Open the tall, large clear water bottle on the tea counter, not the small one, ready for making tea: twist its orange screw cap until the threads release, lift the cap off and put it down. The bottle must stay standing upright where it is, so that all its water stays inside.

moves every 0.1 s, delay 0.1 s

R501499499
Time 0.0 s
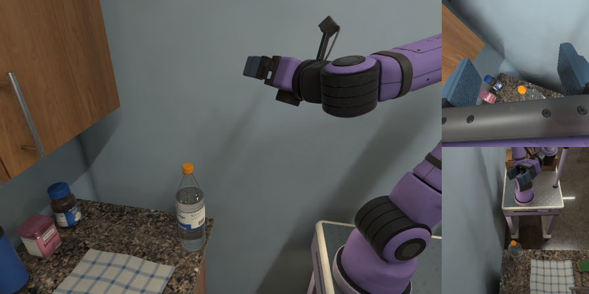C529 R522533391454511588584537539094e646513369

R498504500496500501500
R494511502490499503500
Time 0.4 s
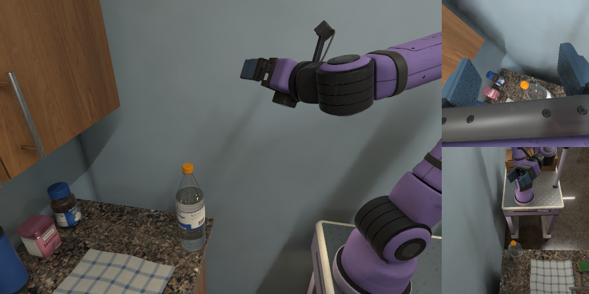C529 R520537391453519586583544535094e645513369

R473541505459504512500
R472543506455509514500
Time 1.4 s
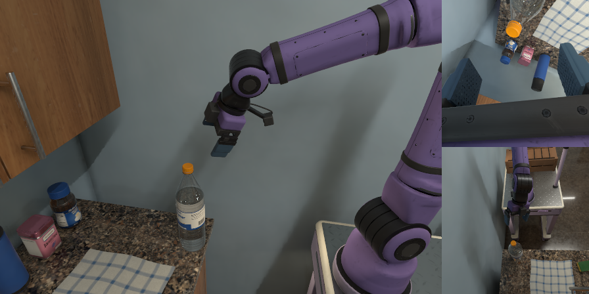C529 R493577398464590525513531406094e612505369

R483522503473545505500
R484520503476548504500
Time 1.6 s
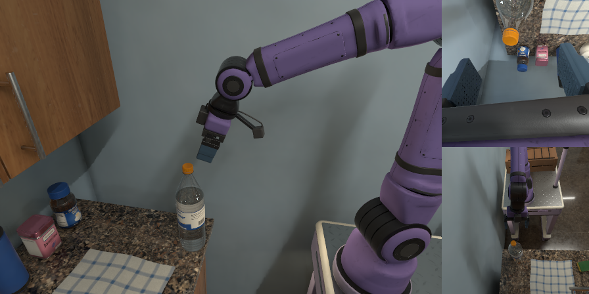C529 R488583399467593516479509403094e603505368

R485518504479550505500
R485516504482551505500
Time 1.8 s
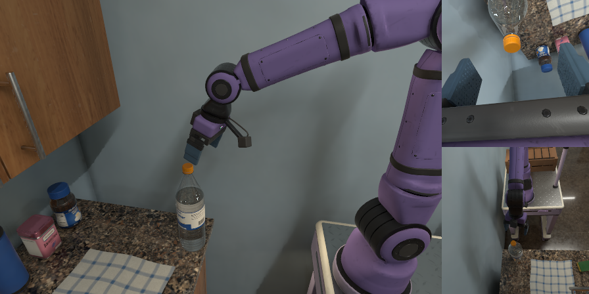C529 R485588399469595511445492417094e596505368

R487514504483551506500
R488513504483551506500
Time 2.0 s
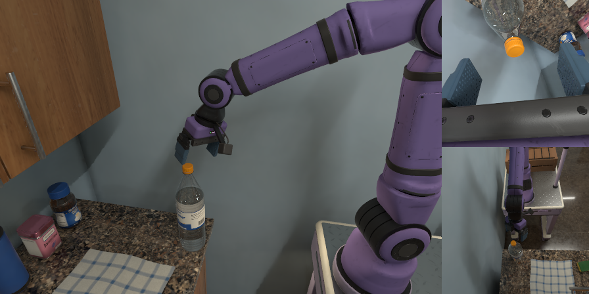C529 R481591401470595510419480445094e590505368

R490510503485548505500
R492508502487542504500
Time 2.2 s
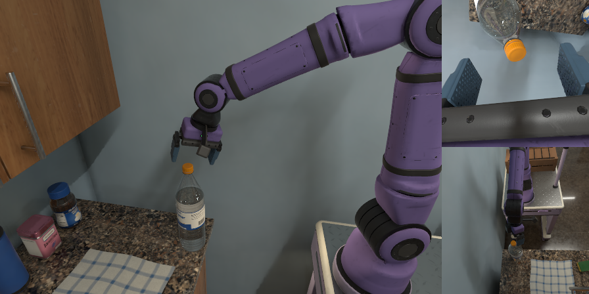C529 R478594402469595510406471482094e586506368

R494505501490532504500
R497503500493520503500
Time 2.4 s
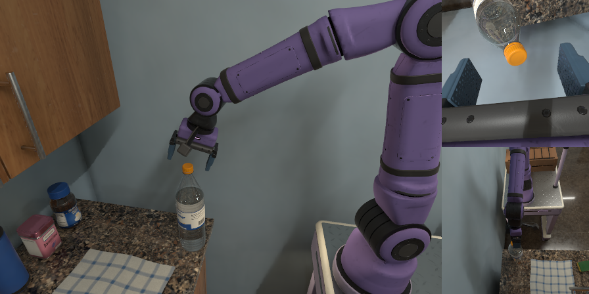C529 R476596402469595510406468513094e583506367

R499501500496511501500
R501499500499504500500
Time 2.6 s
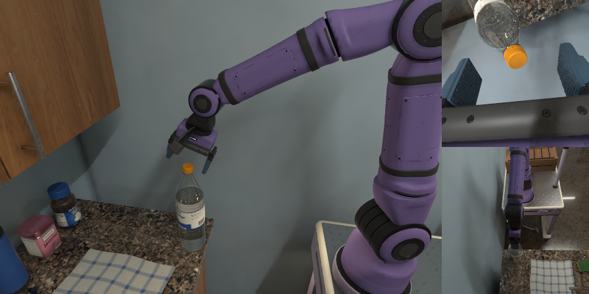C529 R476596402469595510409467527094e581507367

hold
hold
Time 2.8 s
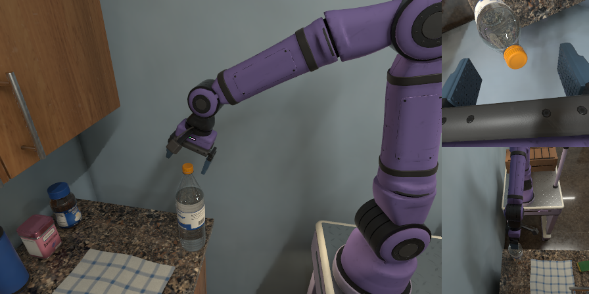C529 R476596402469595510410468528094e581507367

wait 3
R502498499
R503498499
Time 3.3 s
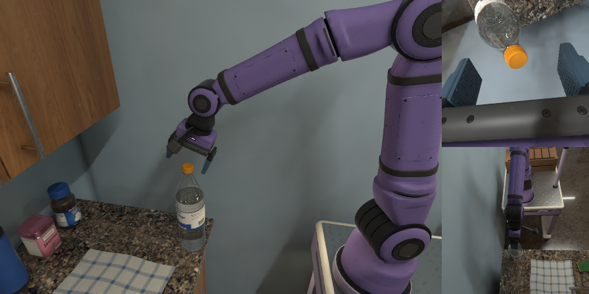C529 R476596402469595510410468528094e581507367

hold
hold
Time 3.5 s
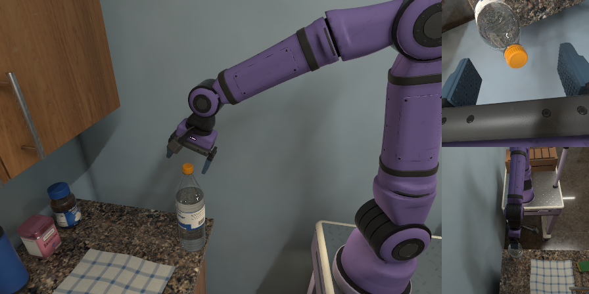C529 R476596402469595510410468528094e582507367

R501499500499501500500
R500501502497507497500
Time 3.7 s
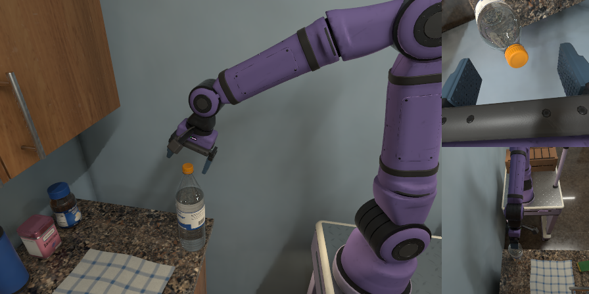C529 R476596402469595510410468528094e582507367

R499504506494516494462
R498509508490528489500e469507495
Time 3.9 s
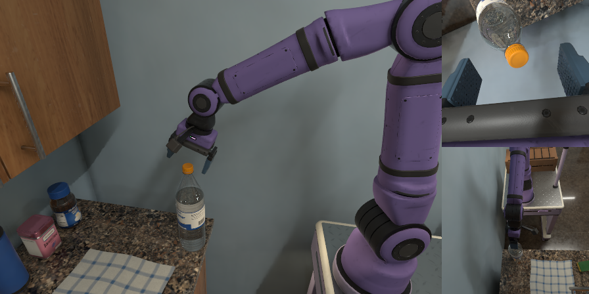C529 R476596403471595509410470533094e580507367

R498513509488536485500
R499515506491537486500
